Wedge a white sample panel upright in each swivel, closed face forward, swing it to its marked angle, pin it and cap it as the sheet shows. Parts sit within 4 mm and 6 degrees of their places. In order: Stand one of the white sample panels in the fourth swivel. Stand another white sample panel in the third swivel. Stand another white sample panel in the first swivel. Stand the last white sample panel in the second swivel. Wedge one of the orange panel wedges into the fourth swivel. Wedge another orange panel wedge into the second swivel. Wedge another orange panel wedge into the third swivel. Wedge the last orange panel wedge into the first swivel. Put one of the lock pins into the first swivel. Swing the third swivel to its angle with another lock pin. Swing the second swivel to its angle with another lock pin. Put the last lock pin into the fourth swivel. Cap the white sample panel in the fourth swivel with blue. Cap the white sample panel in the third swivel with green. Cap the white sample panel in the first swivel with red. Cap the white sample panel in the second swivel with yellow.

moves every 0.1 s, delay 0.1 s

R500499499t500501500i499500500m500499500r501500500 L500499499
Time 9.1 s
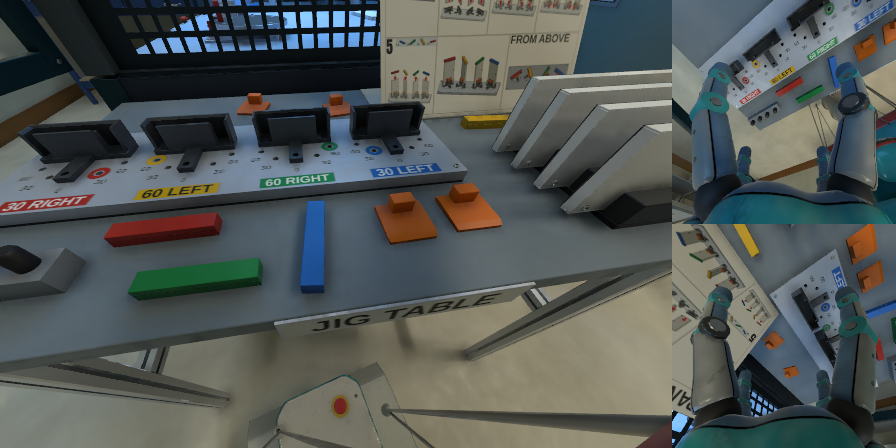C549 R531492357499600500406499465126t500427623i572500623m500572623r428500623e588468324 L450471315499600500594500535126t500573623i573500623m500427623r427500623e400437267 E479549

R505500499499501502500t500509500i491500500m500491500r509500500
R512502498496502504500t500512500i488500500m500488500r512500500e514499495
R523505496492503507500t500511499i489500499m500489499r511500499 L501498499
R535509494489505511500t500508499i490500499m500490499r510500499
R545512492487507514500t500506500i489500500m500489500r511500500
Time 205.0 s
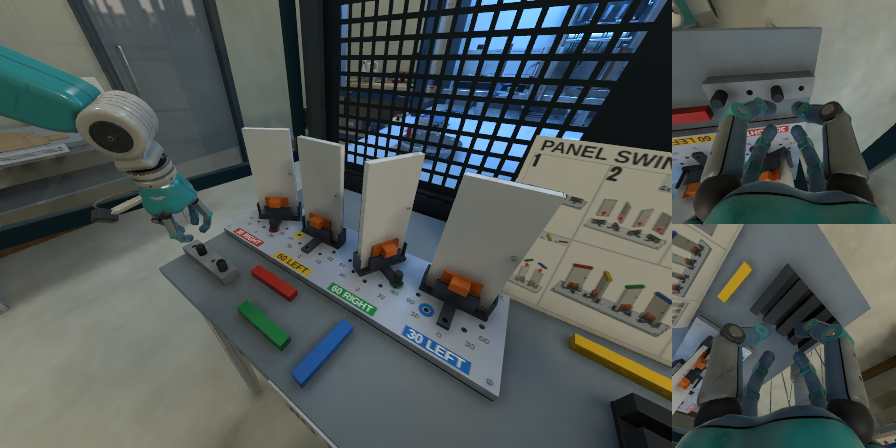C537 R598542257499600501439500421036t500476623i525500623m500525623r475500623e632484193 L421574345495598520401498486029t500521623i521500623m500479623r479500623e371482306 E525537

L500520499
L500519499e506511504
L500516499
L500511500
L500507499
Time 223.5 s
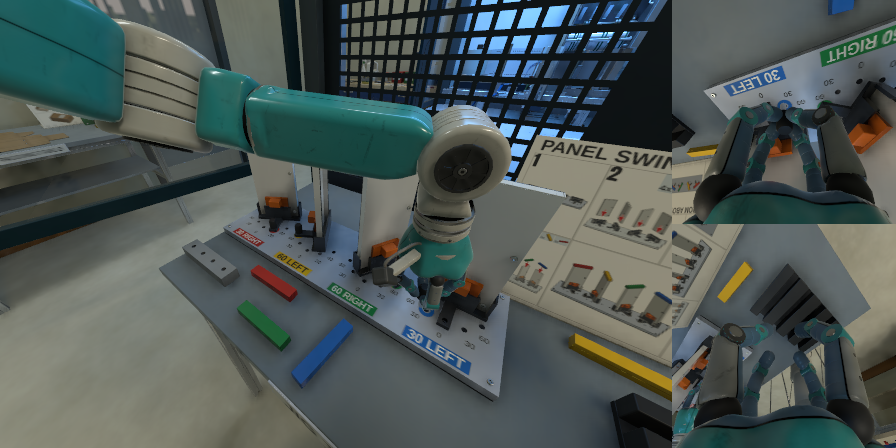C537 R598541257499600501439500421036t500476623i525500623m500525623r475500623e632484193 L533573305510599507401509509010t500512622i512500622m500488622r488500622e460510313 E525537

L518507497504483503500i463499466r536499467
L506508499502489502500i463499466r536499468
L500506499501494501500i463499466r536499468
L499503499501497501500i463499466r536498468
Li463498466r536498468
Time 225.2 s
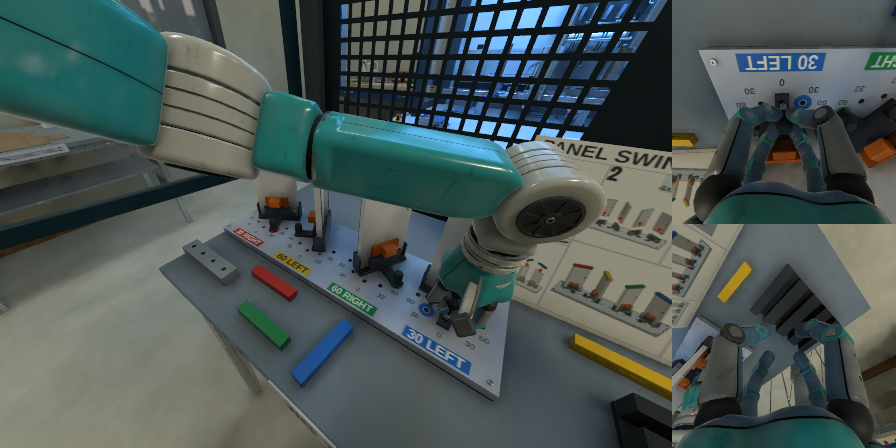C537 R598541257499600501439500421036t500476623i525500623m500525623r475500623e632484193 L540579304503599513401505486010t500512622i512500622m500488622r488500622e468513306 E525537

L500505499i463498466r536498468
L500503499500501500500i463498466r536498468
L498501499500502500500i463498466r536498468
L497499500500504500500i463498466r536498468
L496499502500507500500i463498466r536498468
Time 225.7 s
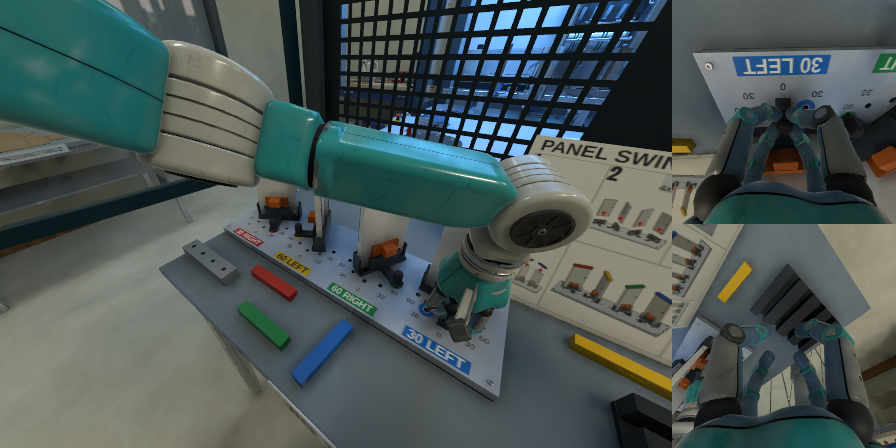C537 R598541257499600501439500421036t500476623i525500623m500525623r475500623e632484193 L540582304503599513401505488010t500512622i512500622m500488622r488500622e468514306 E525537

L495499503500510500500i463498466r536497468
L494499504500512500500i463498466r536497468
L493499505500513501500i463498466r536497468
L494498505500514500500i463498466r536497468e494493508
L494498506500515500500i463497466r536497468
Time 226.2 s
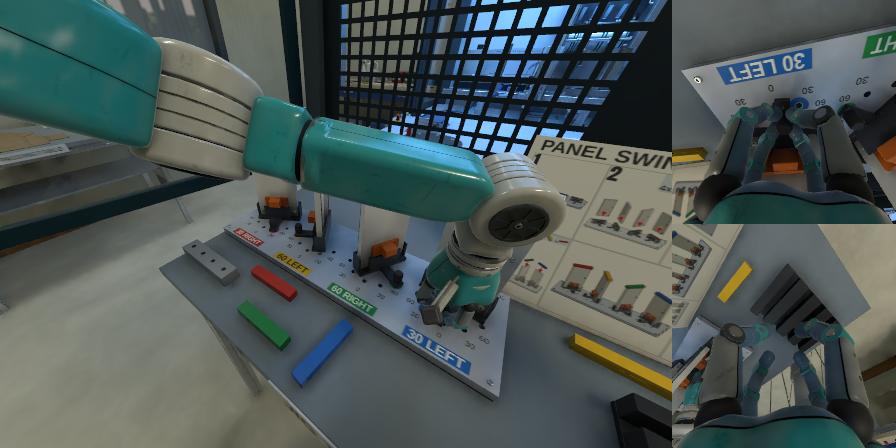C537 R598542257499600501439500421036t500476623i525500623m500525623r475500623e632484193 L538582306505599512400504508010t500512622i512500622m500488622r488500622e464512309 E525537

L495499506500515500500i463497466r536497469
L495499506500513500500i463497466r536497469
L496498506500512500500i463497466r536497469
L497498505500510500500i463497466r536497469
L498498503500507500500i463497466r536497469
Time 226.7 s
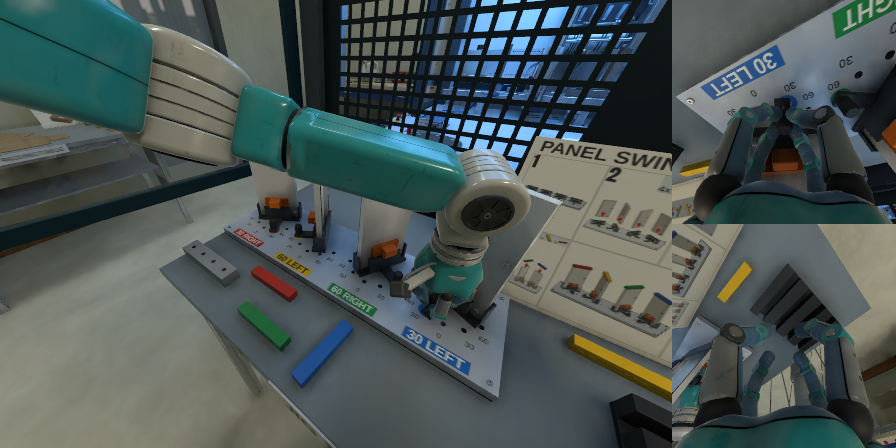C537 R598542257499600501439500421036t500476623i525500623m500525623r475500623e632484193 L536582309508599510406505533010t500512622i512500622m500488622r488500622e461510312 E525537

L499499501500505500500i463497466r536497469
L499499500i463497466r536497469
L499498500501501500500i463497466r536497469
L499498500i463497466r536497469
L499499500500500500500i463497466r536497469
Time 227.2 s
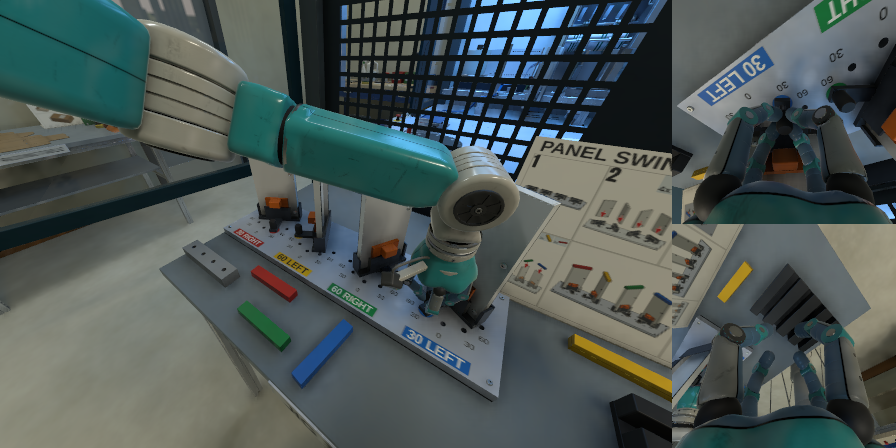C537 R598542257499600501439500421036t500476623i525500623m500525623r475500623e632484193 L535582310509599510408504539010t500512622i512500622m500488622r488500622e461510313 E525537

Li463497466r536497469
Li463497466r536497469
Li463497466m500538464r535497469
Li463497466r535497469
Li463497466r535497469
Li463497466r535497469
L500500500i463497466r535497469
L500503500i463497466r535497469
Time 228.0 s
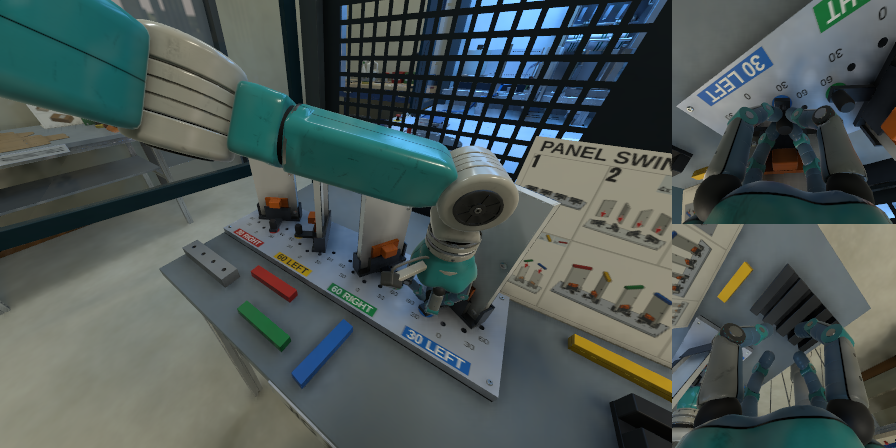C537 R598542257499600501439500421036t500476623i525500623m500525623r475500623e632484193 L535582310509599509408505539010t500512622i512500622m500488622r488500622e461510313 E525537

L500505499i463497466r535497469
L499506499i463497466r535497469
L499506499i463497466r535497469
L500504500i463497466r535497469
L500502500i463497466r535497469
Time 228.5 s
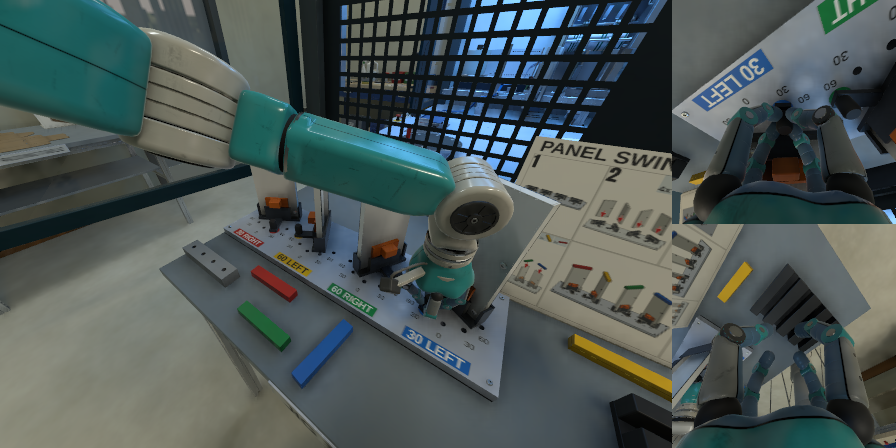C537 R598542257499600501439500421036t500476623i525500623m500525623r475500623e632484193 L535586310509599509408504539010t500512622i512500622m500488622r488500622e461512311 E525537

Li463497466r535497469
Li463497466r535497469
Li463497466r535496469
Li463497466r535496470
Li463497466r535496470
Li463497466r535496470
Lt500483490i478498486m500523485r521498487
Lt500499500i499500500m500501500r501500500
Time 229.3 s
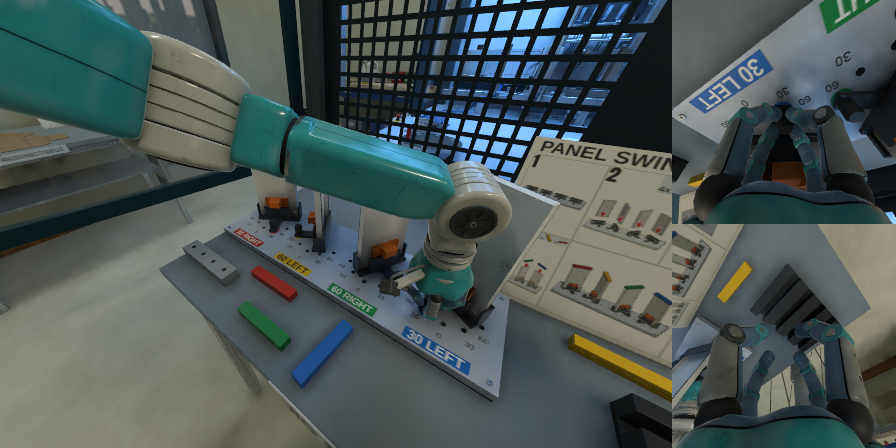C537 R598542257499600501439500421036t500476623i525500623m500525623r475500623e632484193 L535586310509599509408504539011t500512622i512500622m500488622r487500622e461512311 E525537

Lt500501500i501500500m500499500r499500500
Lt500502500i502500500m500498500r498500500
Lt500503499i503500499m500497499r497500499
Lt500503499r497500499
Lm500498500
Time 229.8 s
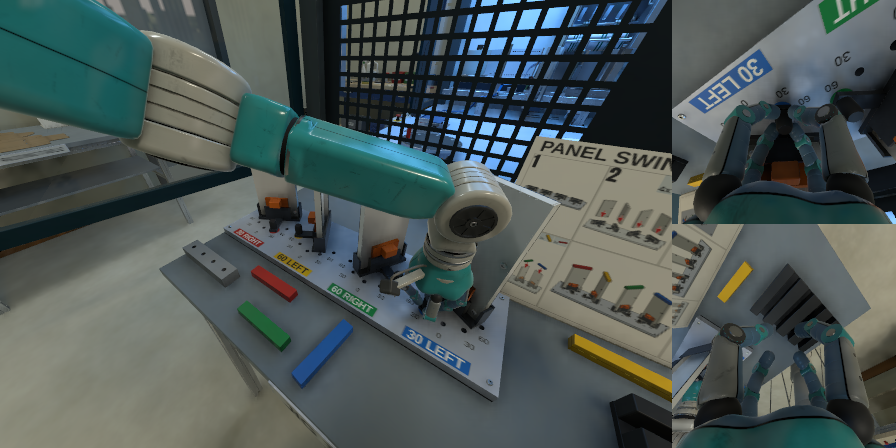C537 R598542257499600501439500421036t500476623i525500623m500525623r475500623e632484193 L535586310509599510408504539018t500516622i515500622m500485622r484500622e461512311 E525537

Lt500502500i503500500m500497500r497500500
L499495499t500502501i503500501m500497501r497500501
L499488499t500502501i503500501m500497501
L498482498500503500500t500502501r498500501
L495479497501508500500t500502501i502500501
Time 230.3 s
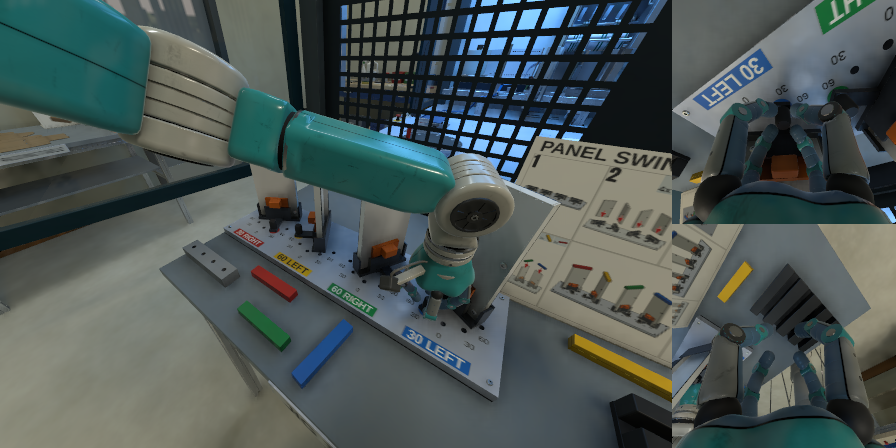C537 R598542257499600501439500421036t500476623i525500623m500525623r475500623e632484193 L535582310509599509409504540025t500519622i519500623m500481623r480500622e460510313 E525537

L484481494500516501500
L468488489499524503500m500499500
L457494485499529505500
L452497483499532506500
L451498481498532506500e471488514
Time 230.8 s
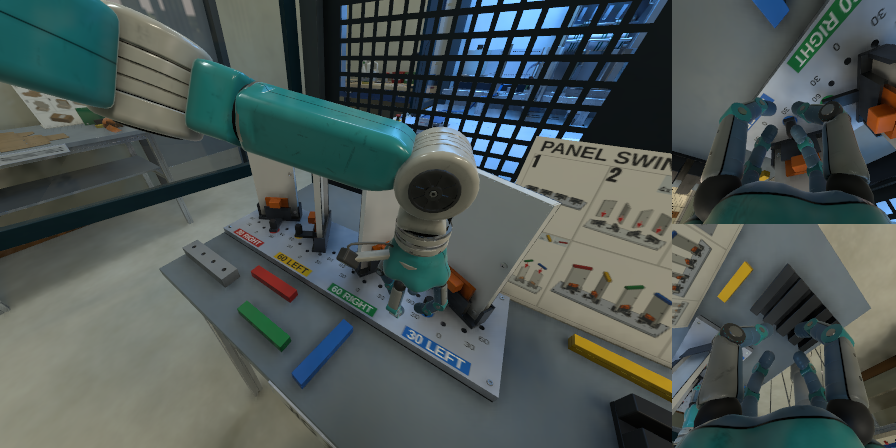C537 R598542257499600501439500421036t500476623i525500623m500525623r475500623e632484193 L518577304506600505435500576027t500520623i520500623m500480623r480500623e447506321 E525537

L450498481498532506500
L451498482498531505500
L454500483498530504500
L465502486498525503500
L479504492499518501500
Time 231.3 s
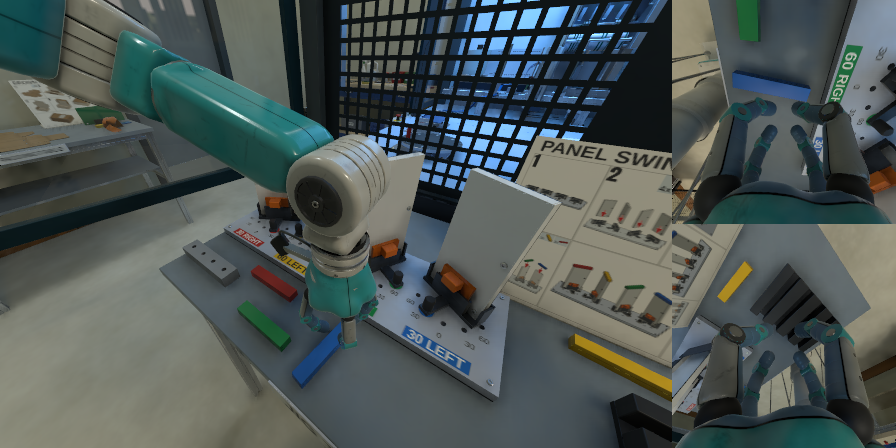C537 R598542257499600501439500421036t500476623i525500623m500525623r475500623e632484193 L493577295499600501485499599027t500520623i520500623m500480623r480500623e433500326 E525537

L491505496499512499500
L497505498500507499500
L499502500500503499500
L500500500
hold
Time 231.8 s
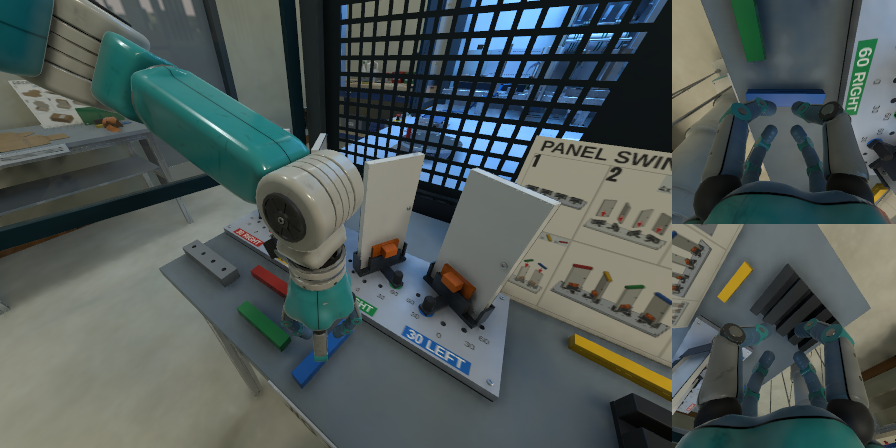C537 R598542257499600501439500421036t500476623i525500623m500525623r475500623e632484193 L491579294501600500498500600027t500520623i520500623m500480623r480500623e431500326 E525537

hold
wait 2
L500504499501500501500t500508500i509500500m500491500r491500500
L500510499t500509500
L500514499
L500517499501500500500
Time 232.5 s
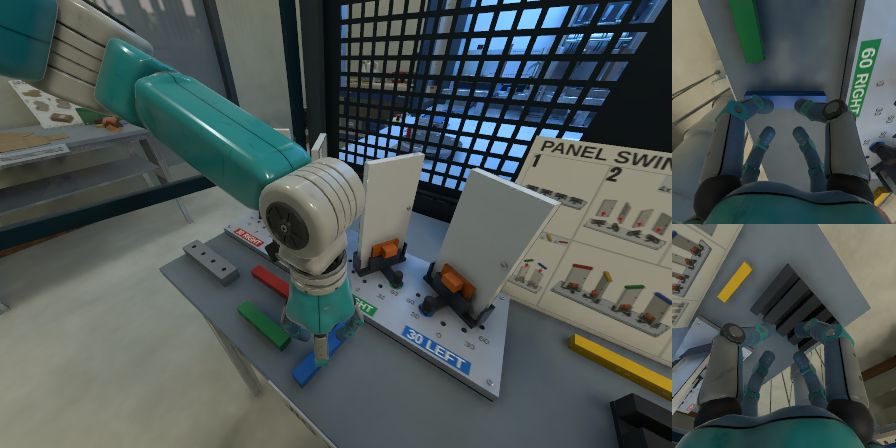C537 R598542257499600501439500421036t500476623i525500623m500525623r475500623e632484193 L491582294500600501497499600041t500528623i527500623m500473623r473500623e432502325 E525537

L500518499
L500516500
L500513500
L500511499
L500508499
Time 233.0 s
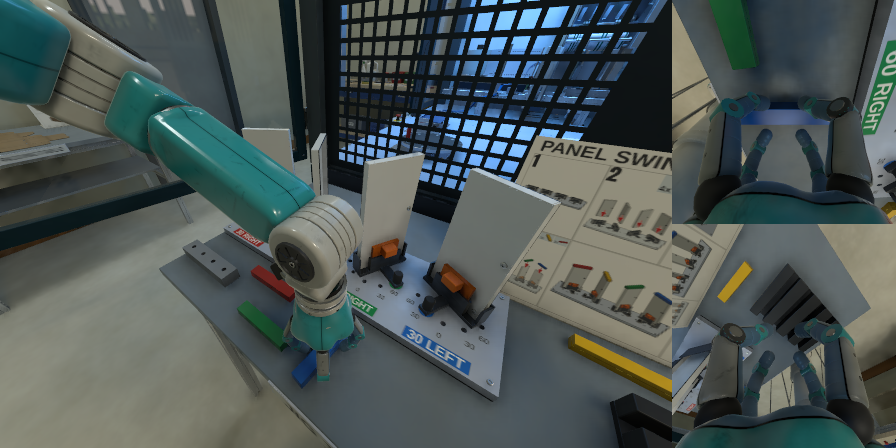C537 R598542257499600501439500421036t500476623i525500623m500525623r475500623e632484193 L491591294500600502498498600045t500529623i529500623m500471623r471500623e432506323 E525537

L500505499
hold
hold
hold
Lt500495500i495500500m500505500r504500500
hold
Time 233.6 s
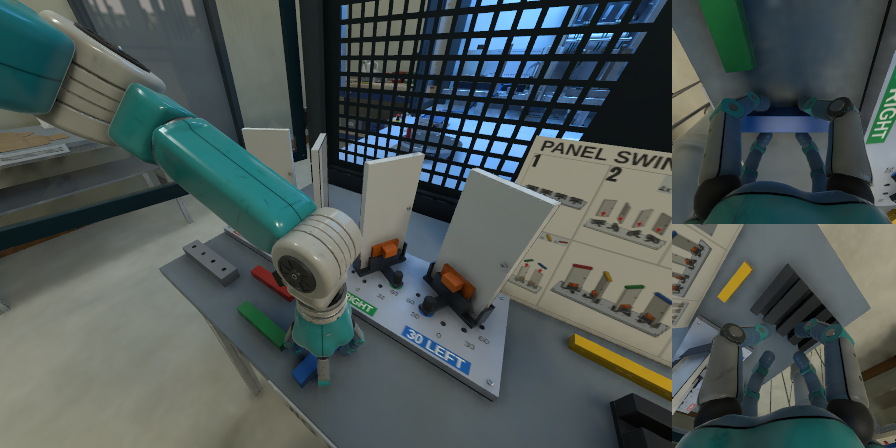C537 R598542257499600501439500421036t500476623i525500623m500525623r475500623e632484193 L491594294500600502498498600045t500529623i529500623m500471623r471500623e433508322 E525537

Lt500495500i495500500r504500500
Lt500495500i495500500m500505500r504500500
Lt500495500i495500500m500505500r504500500
Lt500497500i494500500m500505500r504500500
Lt500493497i490500496m500510496r509500497
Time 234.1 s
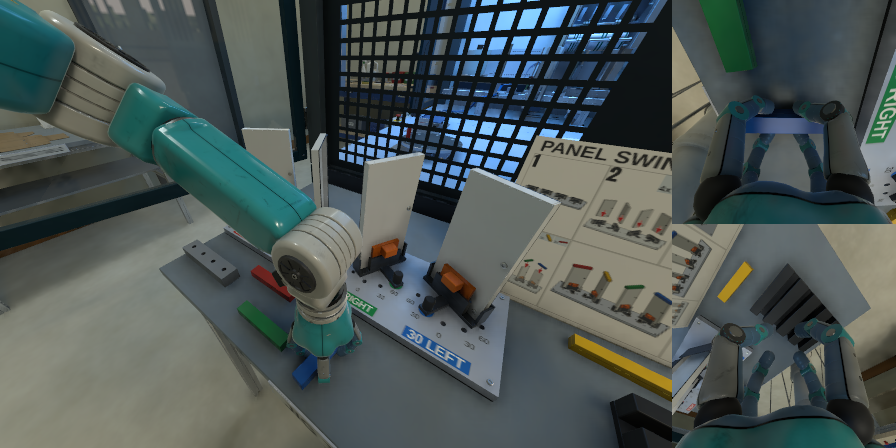C537 R598542257499600501439500421036t500476623i525500623m500525623r475500623e632484193 L491593294500600502498498600031t500522624i522500624m500477624r476500623e433508322 E525537

Lt500481490i473500485m500527485r526500486
Lt500471481i461500470m500539471r538500472
Lt500471479i460500467m500540468r539500469
L499495500t500472480
L499488500
L503479501499496502500t500473481i461500468
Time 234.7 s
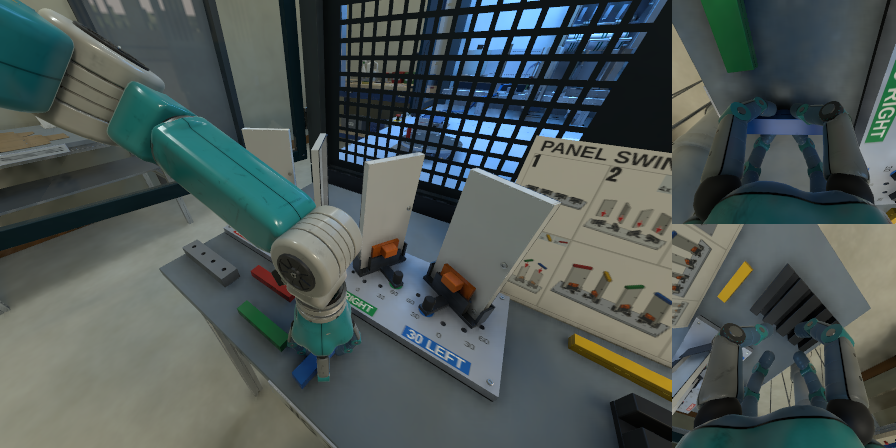C537 R598542257499600501439500421036t500476623i525500623m500525623r475500623e632484193 L491592294500600502498498600027t500519622i520500622m500479622r478500622e432507323 E525537

L508471502499490505500
L516463505499486506500
L525458509500484505500
L530456512501483504500
L532455512501483502500
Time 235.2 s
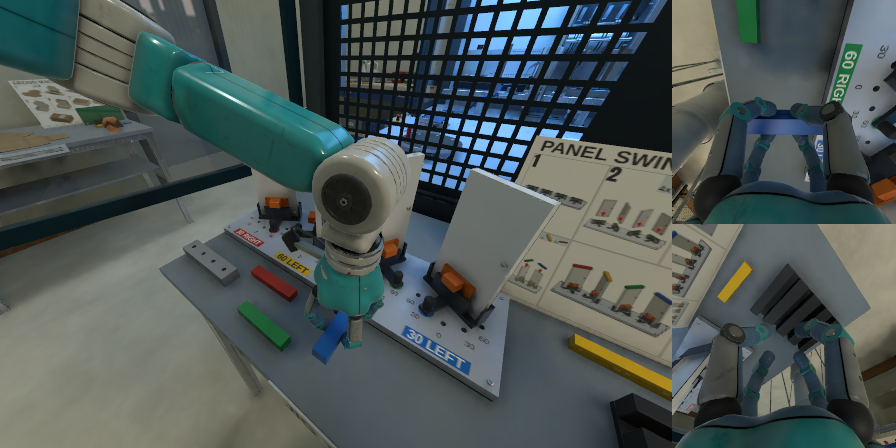C537 R598542257499600501439500421036t500476623i525500623m500525623r475500623e632484193 L501572298491600500472498596027t500519622i520500622m500479622r478500622e441498325 E525537

L533455512501483501500
L532455512502484501500
L531455512503484500500
L531454511502484499500
L531454511502483499500
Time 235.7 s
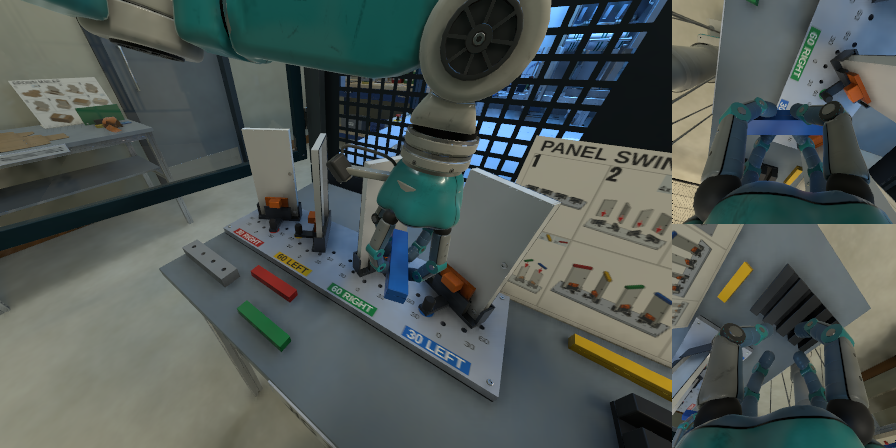C537 R598542257499600501439500421036t500476623i525500623m500525623r475500623e632484193 L518548305491600500444495583026t500519621i519500622m500479622r478500622e454487325 E525537

L531454511503483499500
L533455511503482497500t500474483i462499470r539499470e523474494
L535457512502482496500e523474492
L537463514502481495500
L540472515502480493500
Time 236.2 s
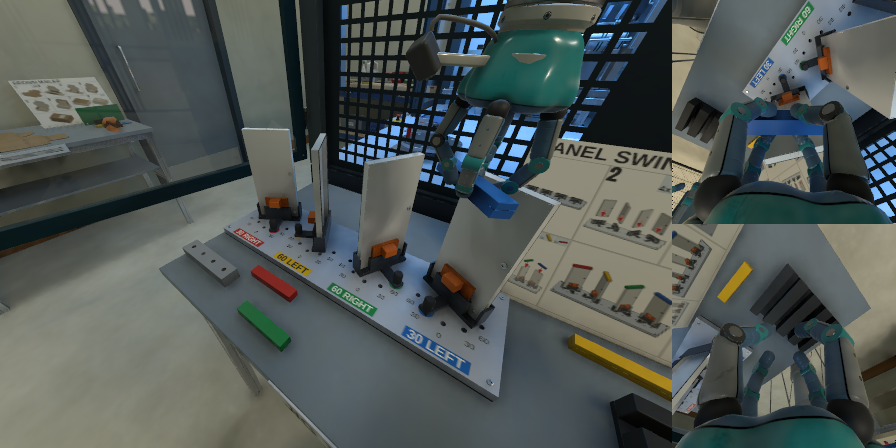C537 R598542257499600501439500421036t500476623i525500623m500525623r475500623e632484193 L537526312496600502419496559026t500519621i519500622m500479622r478500622e467474321 E525537

L536484513501482494500
L526497509499485497500
L514505505499489499500i462499470m499539468r539499469
L505506502499493500500
L501504500
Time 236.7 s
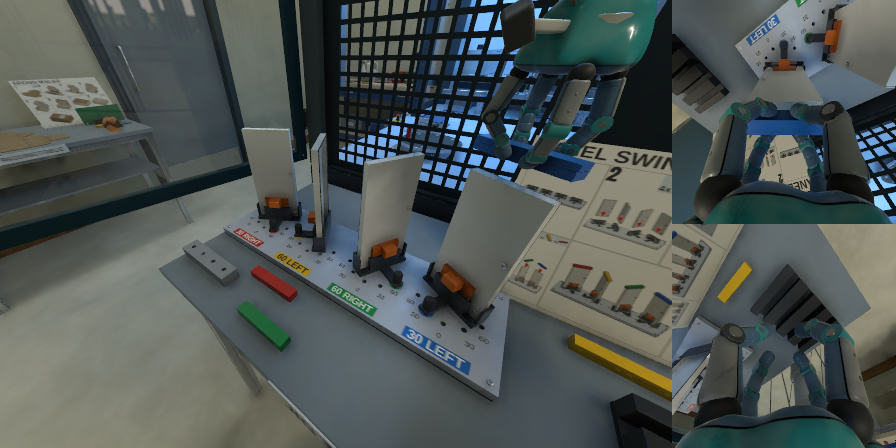C537 R598542257499600501439500421036t500476623i525500623m500525623r475500623e632484193 L549524316501600501407500537026t500519621i519500622m500479622r478500622e476473315 E525537

L500501499500499500500i462499470m499539468r539499469
Li462499470m499539468r539499469
Li462499470m499539468r539499469
Li462499470m499539468r539499469
Li462499470m499539468r539499469
Li462499470m499539468r539499469
Li462498470m499539468r539498469
Li462498470m499539468r539498469
L499500499i462498469m499539467r539498468
L499503499501500499500i462498469m499540467r539498468
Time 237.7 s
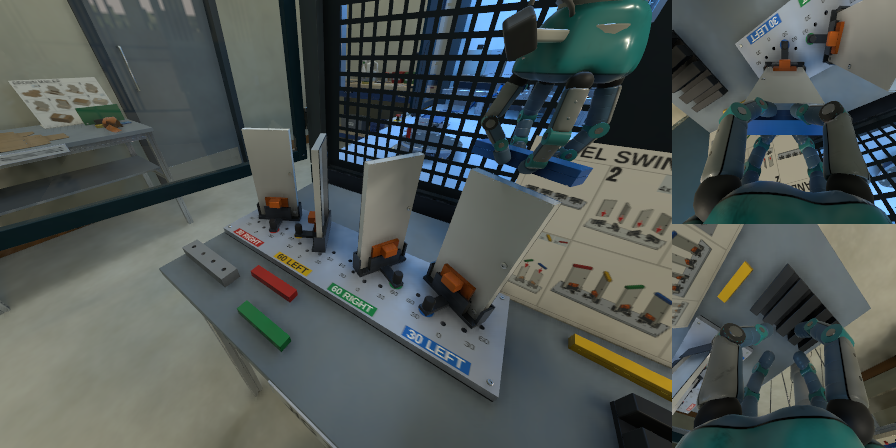C537 R598542257499600501439500421036t500476623i525500623m500525623r475500623e632484193 L549525316501600501407500536026t500519621i519500622m500479622r478500622e477473315 E525537

L499505499502500497500i462498470m499539468r539498469
L499506498502500496500i462498470m499539468r539498469
L499507498502499497500i462498470m499540467r539498469
L500507499t500474484i462498470m499540467r539498469
L500506499i462498470m499540467r539498468
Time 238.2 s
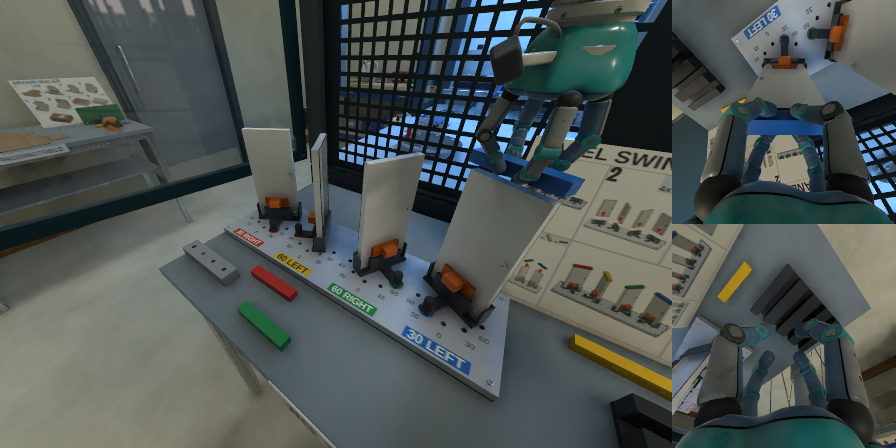C537 R598542257499600501439500421036t500476623i525500623m500525623r475500623e632484193 L549529316505600504407503536026t500519621i519500622m500479622r478500622e474476316 E525537

L500507499i462498470m498540467r539498468
L499506499i462498470m498540467r539498468
L499505499i462498470m498540467r539498468
L499502499i462498470m498540467r539498468
Li462498470m498540467r539498468
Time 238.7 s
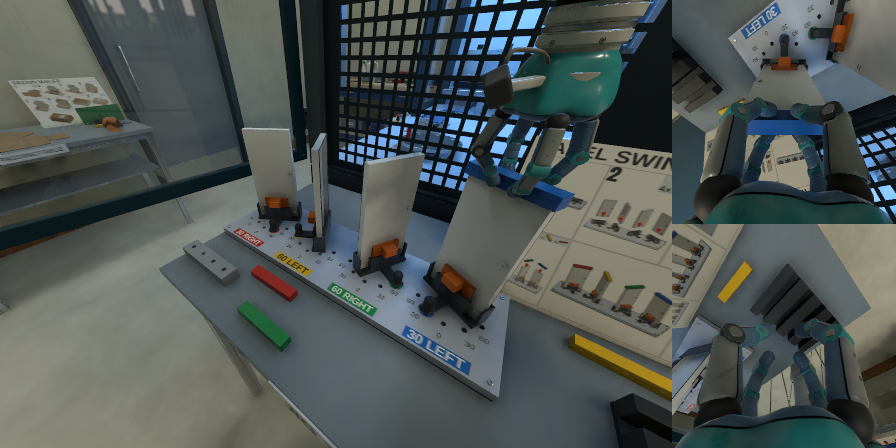C537 R598542257499600501439500421036t500476623i525500623m500525623r475500623e632484193 L549533316505600504407503536026t500519622i520500622m500479622r478500622e474478316 E525537

Li462498470m498540467r539498468
Li462498470m498540467r539498468
Li462498470m498540467r539498467
Lt500475484i462498470m498540467r539498467
Li462498470m498540467r539498467
L500499499t500486493i478498488m499524487r524498487
Lt500499500i499500500m500501500r501500500
Lt500501500i501500500m500499500r499500500
Lt500502500i502500500m500498500r498500500
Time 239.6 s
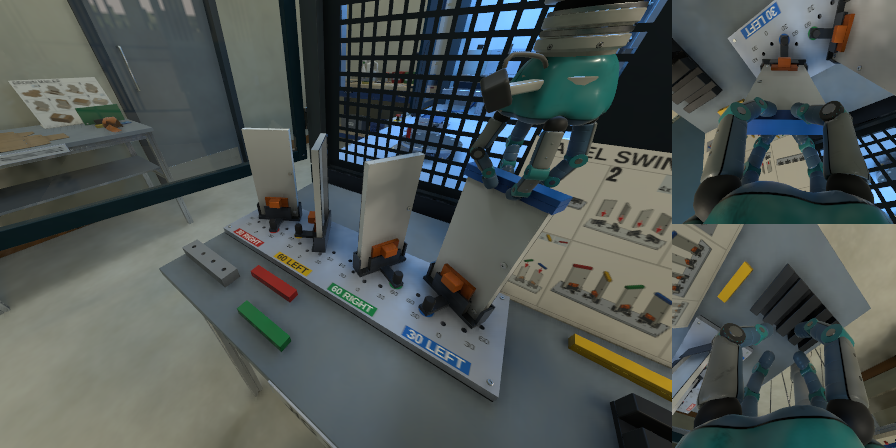C537 R598542257499600501439500421036t500476623i525500623m500525623r475500623e632484193 L549533316505600504407503536030t500521622i521500623m500478623r477500623e474478316 E525537

Lt500503499i503500499m500497499r497500499
Lt500506500i506500500m500495500r495500500
Lt500507500i508500500m500494500r494500500
L499498499501500499500t500506501i506500501r495500501
Lt500503501i503500501r498500501
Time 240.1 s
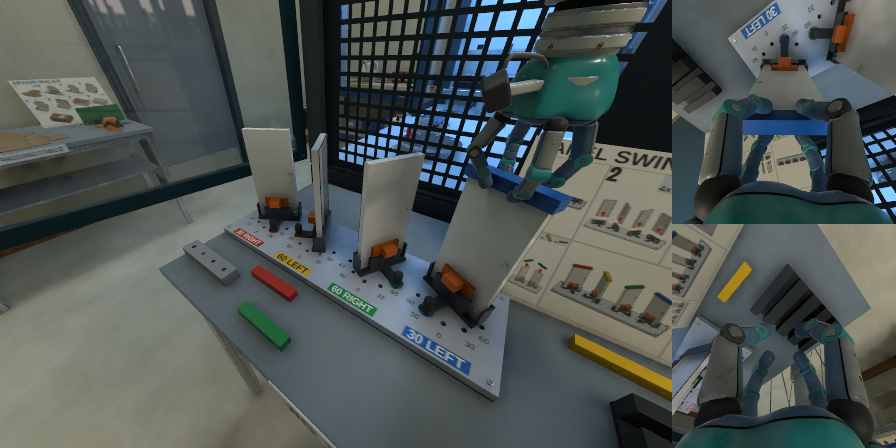C537 R598542257499600501439500421036t500476623i525500623m500525623r475500623e632484193 L549533316505600504407504536043t500528622i528500623m500472623r471500622e474478316 E525537

L500499500500500500500
L500495500r501500500
L500487499
L496480498500499498500
L489475497500498496500m500501500
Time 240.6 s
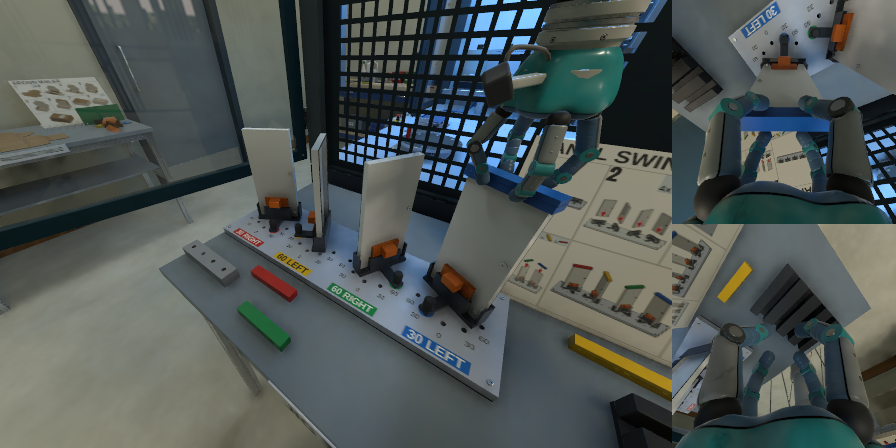C537 R598542257499600501439500421036t500476623i525500623m500525623r475500623e632484193 L549531316506600504407504536047t500530623i530500623m500470623r470500623e474477317 E525537

L476480495500497496500e474492517
L460494492498495499500e464498520
L451509490497494502500
L450520490497494504500
L452527491497495505500
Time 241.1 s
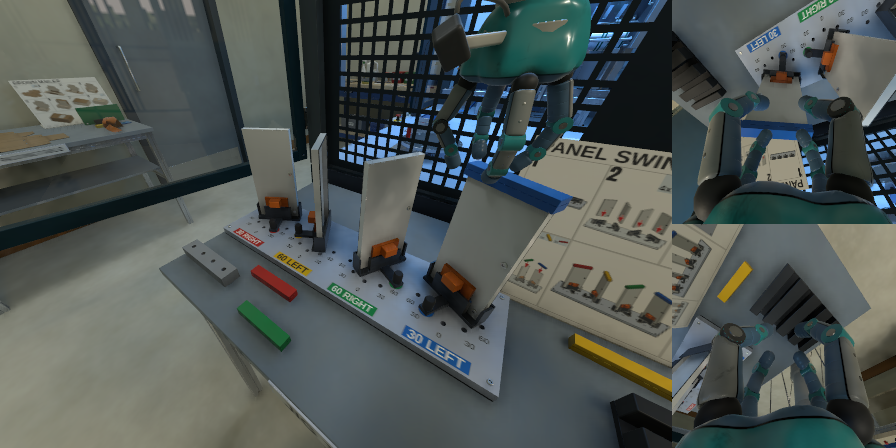C537 R598542257499600501439500421036t500476623i525500623m500525623r475500623e632484193 L531527313508600503404507528046t500530623i530500623m500471623r470500623e454477327 E525537

L454530492497494504500
L455532492498494504500
L455533493498494504500
L456532494498493503500
L455532495499492503500
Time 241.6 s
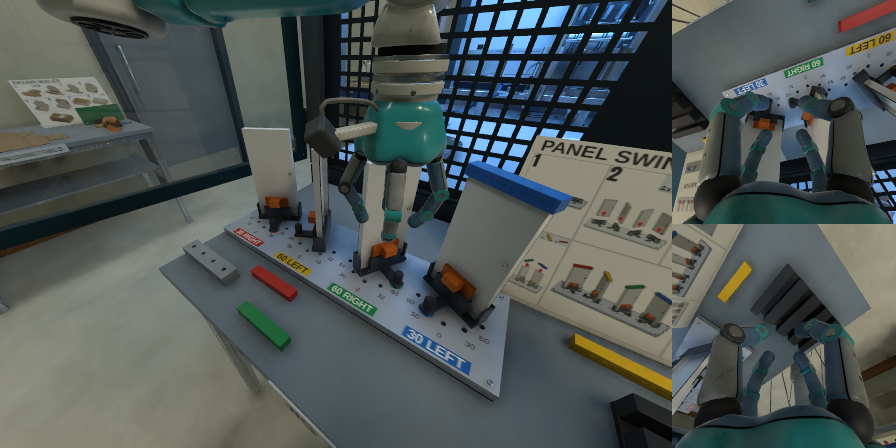C537 R598542257499600501439500421036t500476623i525500623m500525623r475500623e632484193 L507544309501600499401501517046t500530623i530500623m500471623r470500623e434488329 E525537

L454531496499492503500
L454531496499492503500
L454531496500492503500
L454531496501492502500
L455531496501492502500
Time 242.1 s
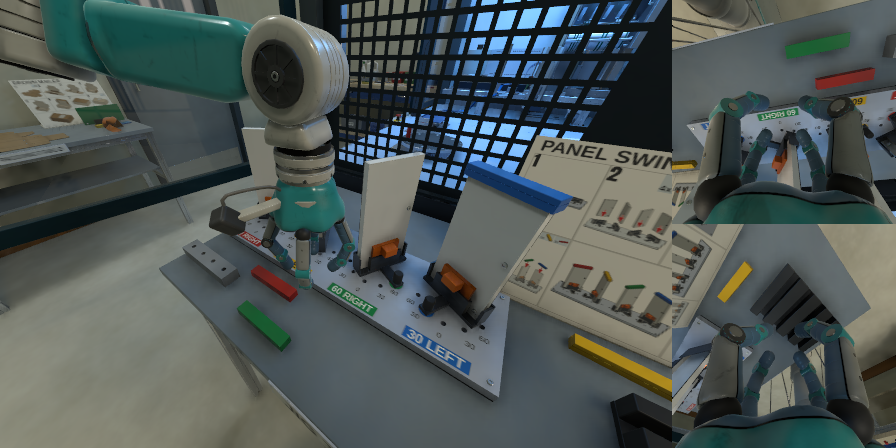C537 R598542257499600501439500421036t500476623i525500623m500525623r475500623e632484193 L482562307496600497400497502046t500530623i530500623m500471623r470500623e413495326 E525537

L457531496501491501500
L466528496501492499500
L478523497502494498500
L489516499502496497500
L495510500501497497500
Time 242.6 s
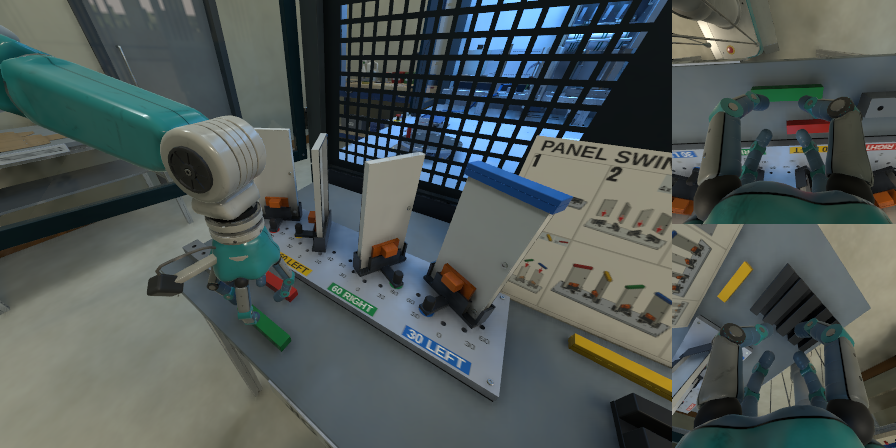C537 R598542257499600501439500421036t500476623i525500623m500525623r475500623e632484193 L464577305498600499401498488046t500530623i530500623m500471623r470500623e398500319 E525537

L499505500501499498500
hold
hold
hold
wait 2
L501504499e503501501
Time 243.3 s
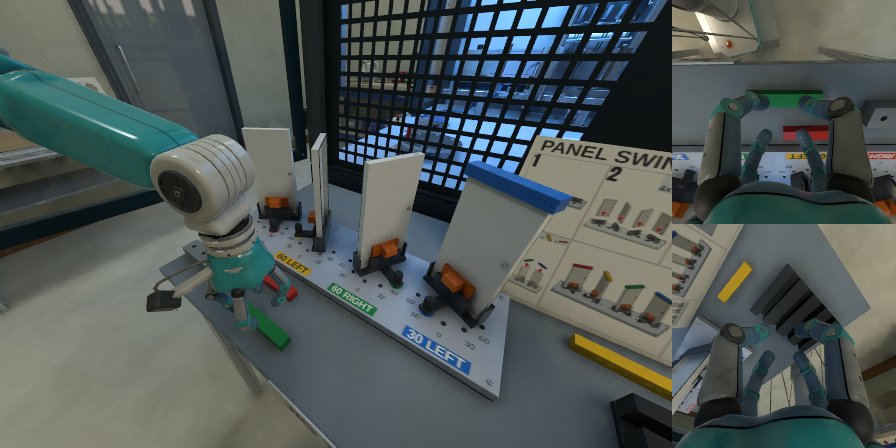C537 R598542257499600501439500421036t500476623i525500623m500525623r475500623e632484193 L464579306500600500401500487046t500530623i530500623m500471623r470500623e397501319 E525537

L501510499500499500500
L502515500
L502517499
L501517499
L500516499
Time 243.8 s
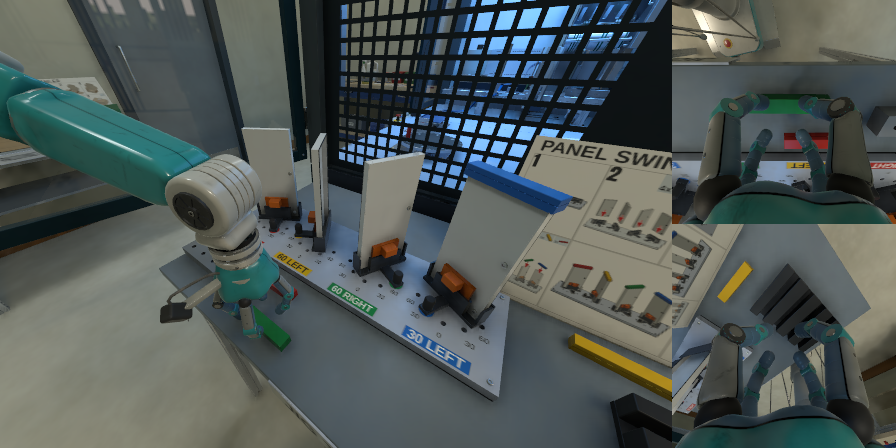C537 R598542257499600501439500421036t500476623i525500623m500525623r475500623e632484193 L465586305500600500401500486046t500530623i530500623m500471623r470500623e399505318 E525537

L499514500
L499512500
L500508499
L500505499
hold
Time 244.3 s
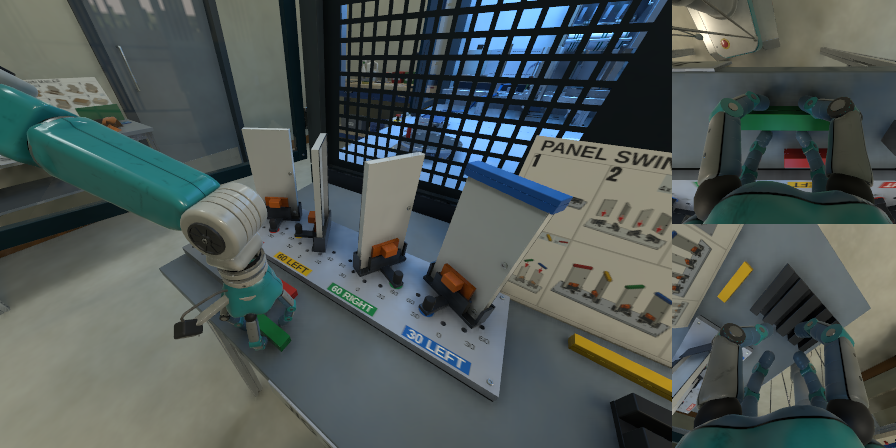C537 R598542257499600501439500421036t500476623i525500623m500525623r475500623e632484193 L465593305500600500401500486046t500530623i530500623m500471623r470500623e400509316 E525537

hold
hold
Lt500495500i495500500m500504500r505500500
hold
Lt500495500i495500500m500504500
Lt500495500i495500500m500504500r505500500
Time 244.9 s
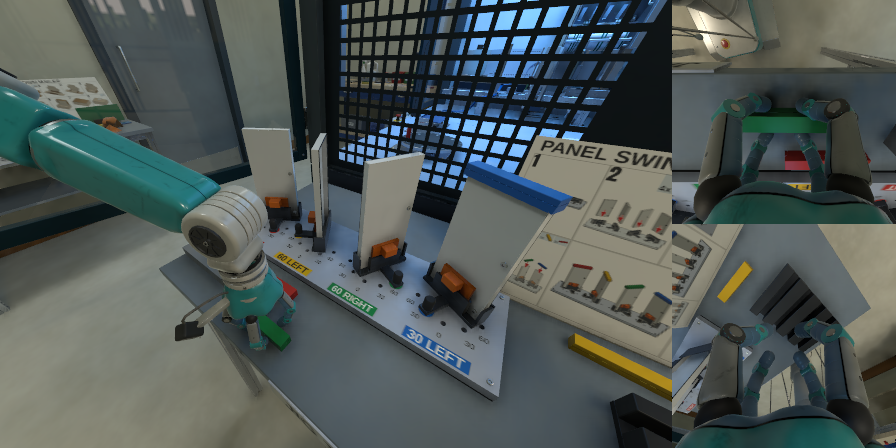C537 R598542257499600501439500421036t500476623i525500623m500525623r475500623e632484193 L465594305500600500401500486039t500526623i527500623m500474623r474500623e400509316 E525537

Lt500495500i495500500m500504500r505500500
Lt500495500i495500500m500504500r505500500
Lt500501500i494500500m500499500r499500500
Lt500488494i483500492m500517493r517500492
Lt500476486i468500479m500532480r533500479
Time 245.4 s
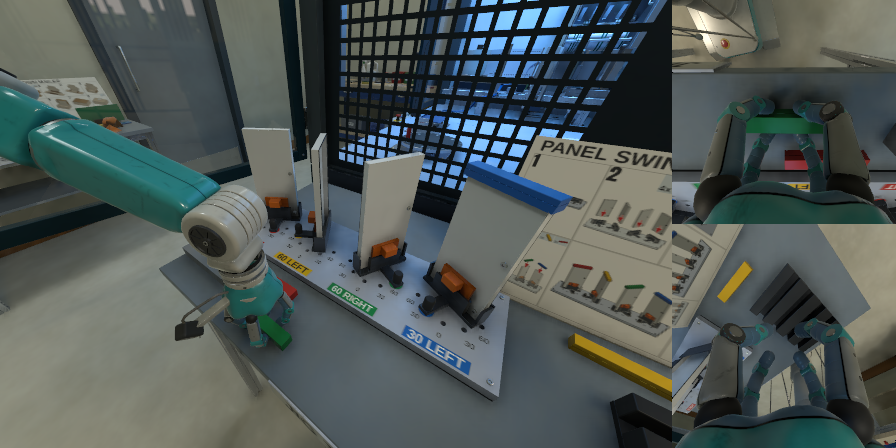C537 R598542257499600501439500421036t500476623i525500623m500525623r475500623e632484193 L465593305500600500401500486031t500522623i521500623m500477623r477500623e400509316 E525537

Lt500469479i460500467m500541468r542500467
L500495500i462500469
L500489499r540500468
L502480500499497502500t500472481
L505472502497493504500r540500469
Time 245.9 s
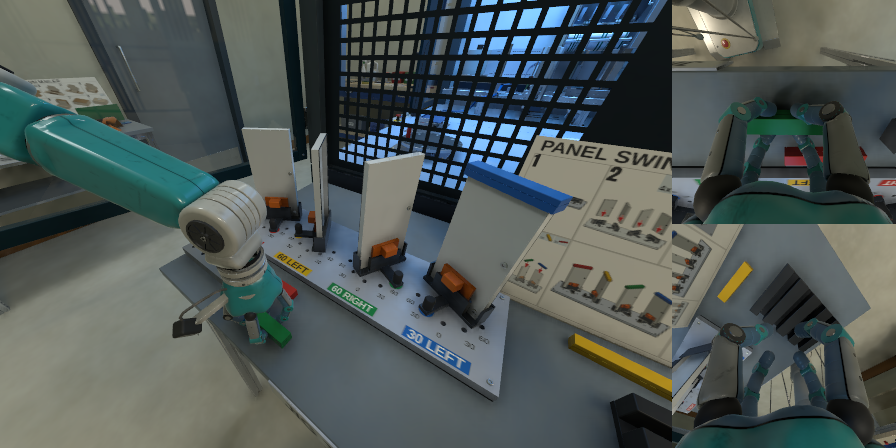C537 R598542257499600501439500421036t500476623i525500623m500525623r475500623e632484193 L465590305499600500401499484027t500519622i520500622m500478622r478500622e400507317 E525537

L510463506497489505500
L517457509498488504500
L522453511499488502500e518480514
L524452512499488502500
L524451512500488501500
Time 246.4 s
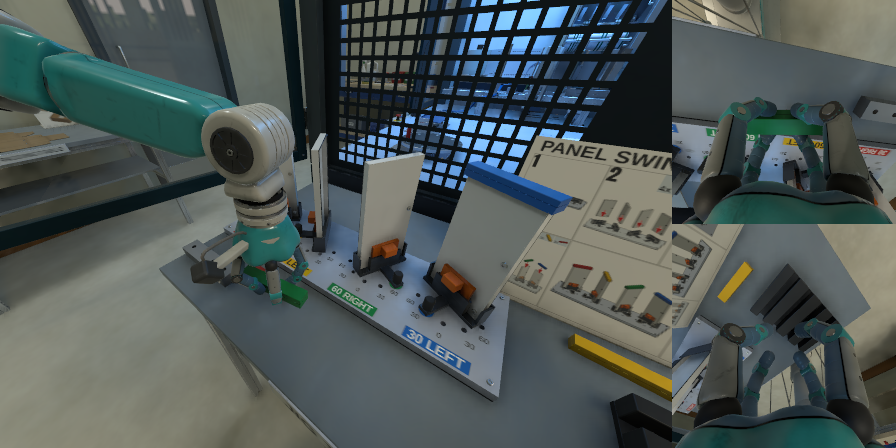C537 R598542257499600501439500421036t500476623i525500623m500525623r475500623e632484193 L474567311494600496407493463027t500519622i520500622m500479622r479500622e408497324 E525537

L524453511501488501500
L523453511501488500500
L523452512501488500500
L524452512502488499500
L525453512503488498500
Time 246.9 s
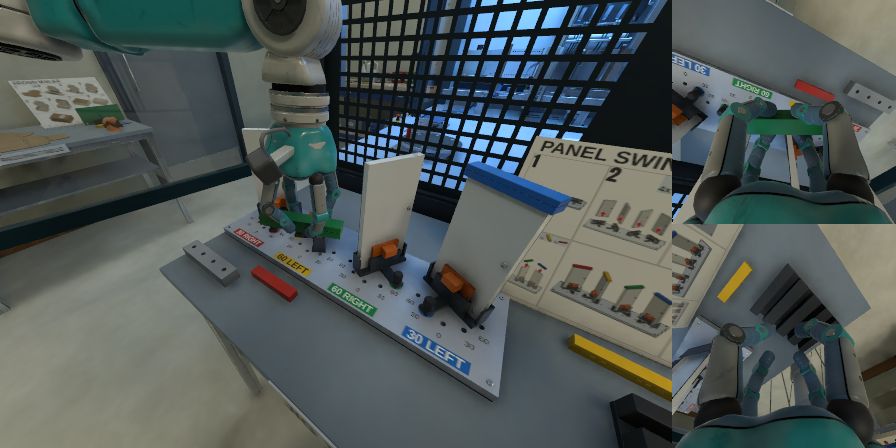C537 R598542257499600501439500421036t500476623i525500623m500525623r475500623e632484193 L487542317495600497418494443027t500519622i520500622m500479622r479500622e418487329 E525537

L527456514503487498500
L530459517502486498500
L534466521502484497500
L538475526503483496500
L539485528503482496500i462499469m499540468r540499469
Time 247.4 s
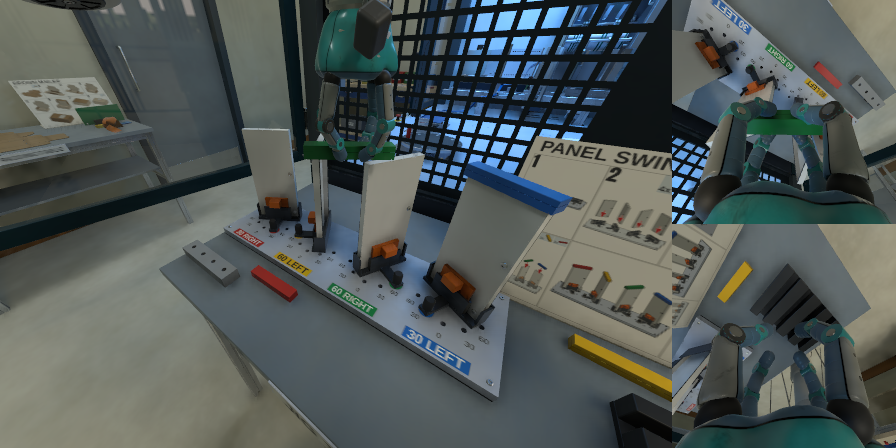C537 R598542257499600501439500421036t500476623i525500623m500525623r475500623e632484193 L503524326500600500435500424027t500519622i520500622m500479622r479500622e429479331 E525537

L537492529502481496500
L530499524501483498500i462499469m499539468r540499469
L520506515500486501500i462499469m499539469r540499469
L510509507499490502500i462499469m499539469r540499469
L503507502499494502500i462499469m499540468r540499469
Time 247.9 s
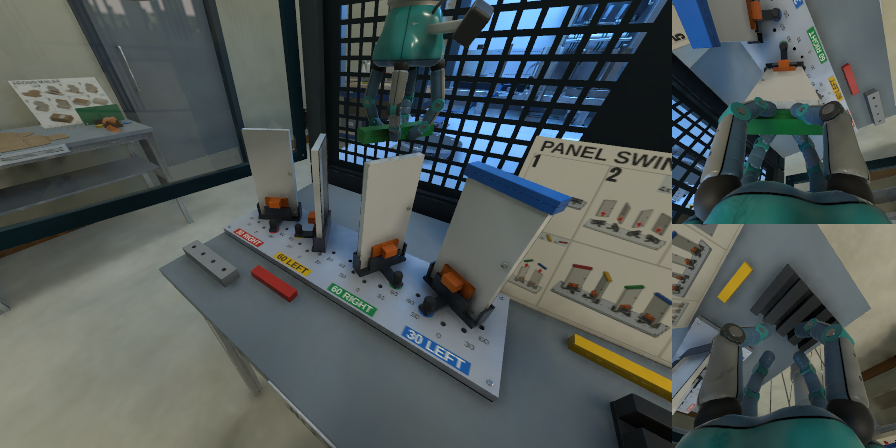C537 R598542257499600501439500421036t500476623i525500623m500525623r475500623e632484193 L519524339501600501461502408027t500519622i520500622m500479622r479500622e446477329 E525537

L500504500i462499469m499540468r540499469
L499501500500499500500t500473482i462499469m499540468r540499469
L499499499i462499469m498540468r540499469
Li462499469m498540468r540499469
Li462499469m498540468r540499469
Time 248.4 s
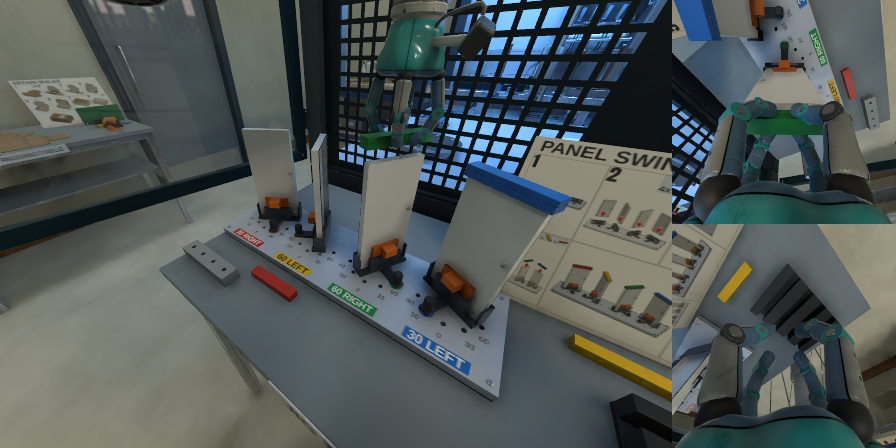C537 R598542257499600501439500421036t500476623i525500623m500525623r475500623e632484193 L519525339500600501464501407027t500519622i520500622m500479622r479500622e447478329 E525537

Li462499469m498540468r540499469
Li462499469m498540468r540499469
Li462499469m498540468r540499468
Li462499469m498540468r540499468
L500501499i462499469m498540468r540499469
